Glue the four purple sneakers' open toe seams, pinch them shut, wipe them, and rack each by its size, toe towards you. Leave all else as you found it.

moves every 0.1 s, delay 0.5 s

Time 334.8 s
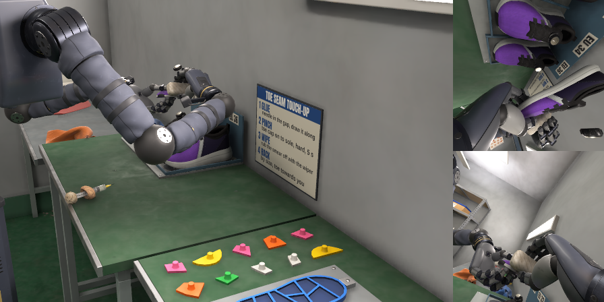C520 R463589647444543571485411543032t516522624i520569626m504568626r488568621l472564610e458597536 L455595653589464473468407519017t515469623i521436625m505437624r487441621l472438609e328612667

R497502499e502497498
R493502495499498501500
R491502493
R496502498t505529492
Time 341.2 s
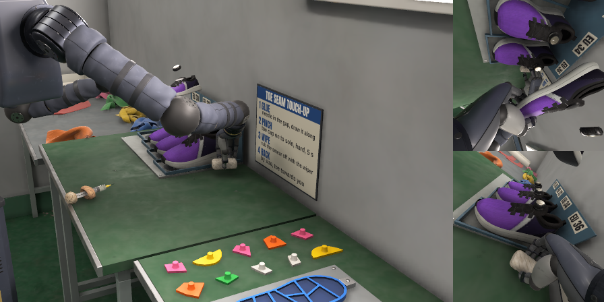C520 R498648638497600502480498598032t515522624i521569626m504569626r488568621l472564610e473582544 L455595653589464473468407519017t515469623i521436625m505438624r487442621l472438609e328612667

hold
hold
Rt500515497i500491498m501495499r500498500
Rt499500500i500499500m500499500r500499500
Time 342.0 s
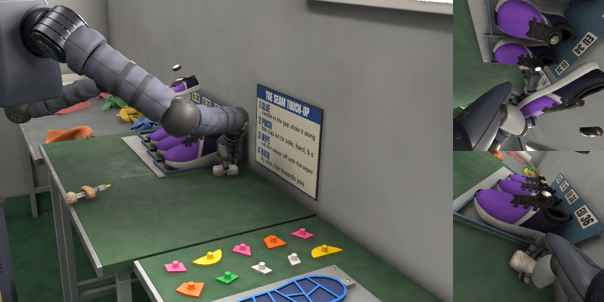C520 R498652638498600501481499598032t515522625i521569626m504569626r488568621l472564610e472583546 L455595653589464473468407519017t515469623i521436625m505438624r487442621l472438609e328612667

Rt500492499i500509499m500511499r500510500l501515499
Ri500507499m500508499l501513499
Rt500497500i500504500l500509499
hold
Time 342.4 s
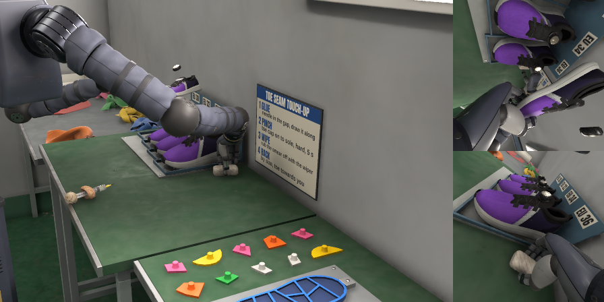C520 R498652638498600501481499598037t515519625i521572626m504571626r488571622l472566610e472583546 L455595653589464473468407519017t515469623i521436625m505438624r487442621l472438609e328612667

Rt501501500
hold
hold
R500494500t500492500i500508500m500508500r500509500l500507500
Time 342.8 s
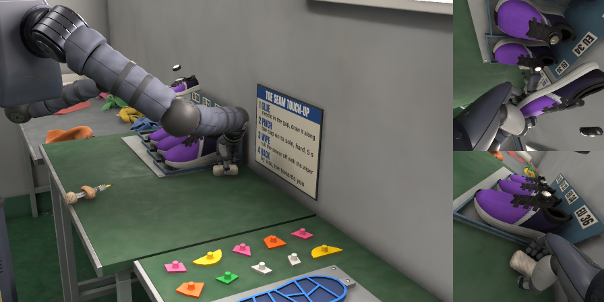C520 R498652638498600501481499598054t514512624i521580625m504581625r488581622l473581609e472583546 L455595653589464473468407519017t515469623i521436625m505438624r487442621l472438609e328612667

R500487500t500486500i500513500m500513500r500514500l500512498
R500477500
R500469499t500493500l500506498
R501459498499499500500 Li499518493r501502499
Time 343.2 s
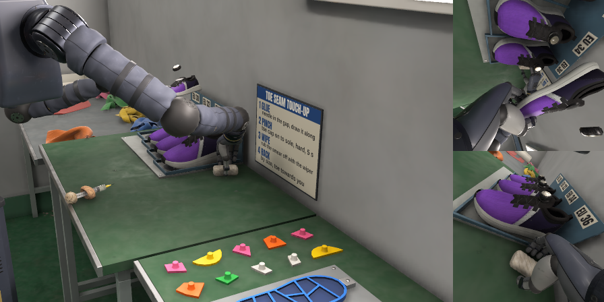C520 R498652638498600501481499598054t515512624i521581625m504582625r488581622l473583609e472583546 L455595653589464473468407519017t515469623i521436625m505438624r487442621l472438609e328612667

R502452497499498500500
R502447497499497500500
R502445497499496500500 Lr501504499
R502444497499497500500
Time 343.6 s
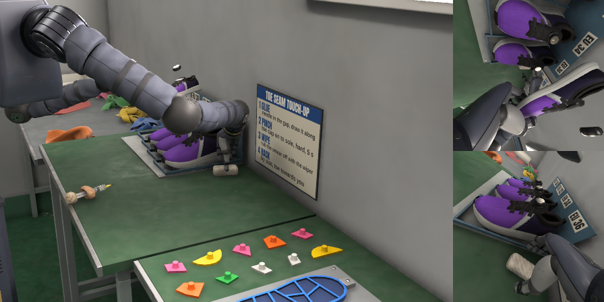C520 R498647638498600501481499598077t515501624i521593626m504593625r488594622l473594607e474581545 L455595653589464473468407519017t515469623i521436625m505438624r487442621l472438609e328612667

R503444497499497500500e510477499
R503445497499496500500 Lt498475490m500511495r500502499
R503445496499496500500
R502444497499497500500
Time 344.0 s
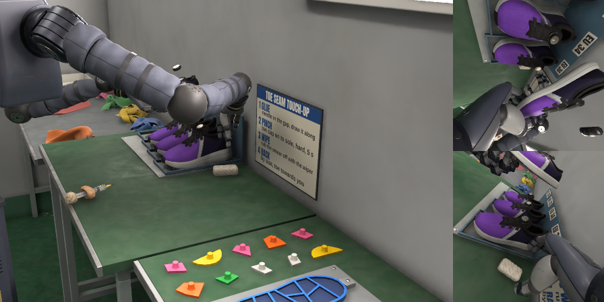C520 R499625636499600499478500597081t515499624i521594626m504595625r488595622l472597606e477574541 L455595653589464473468407519017t515469623i521436625m505438624r488442621l472438609e328612667

R502444497499497500500
R502445497499497500500
R502446497498496500500
R500451499498494500500
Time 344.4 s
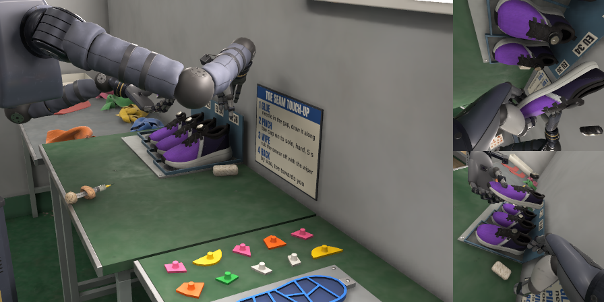C520 R501601635499600498472502596081t515499624i521594626m504595625r488595622l472597606e481565541 L455595653589464473468407519017t515469623i521436625m504438624r488442621l472438609e328612667

R496458502497490499500
R490469508496486498500e504481525
R484479514495483498500
R475489521494481498500
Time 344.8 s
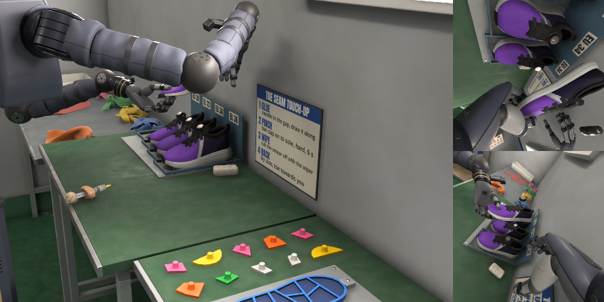C520 R502577633500600497468503595081t515499624i521594626m504595625r488595622l472597606e485556544 L455595653589464473468407519017t515469623i521436625m504438624r488442621l472438609e328612667

R468496527494480498500
R464501533495481498500
R461504536495484498500
R460507537496486498500
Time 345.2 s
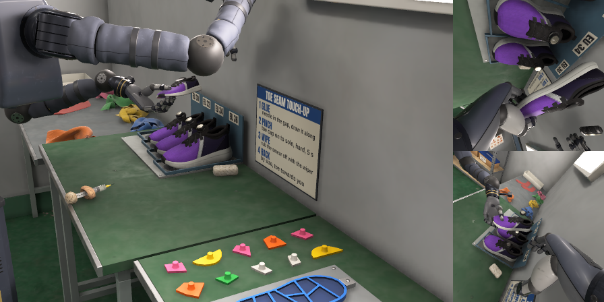C520 R500561634502600493456507589081t515499624i521594626m504595625r488595622l472597606e487548553 L455595653589464473468407519017t515469623i521436625m504438624r488442621l472438609e328612667

R460511536497487498500
R461515536497489499500e486500536
R462518535498491499500
R467518531498492499500
